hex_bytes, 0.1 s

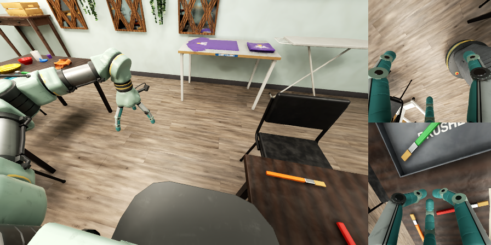R 643 410 23, 12 99 7, -85 14 -50, 15, tips 0 -16 146, 13 8 146, -13 8 147. L -219 400 441, 0 100 0, 98 0 -20, 142, tips 0 82 147, 71 -41 147, -71 -41 147. Base. Camera 535, 0 70 72, 100 0 0

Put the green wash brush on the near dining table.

86F7BF8227D8815853C8B80079780185C834801799834801800800800800800800000800800800800800800800800800800800800
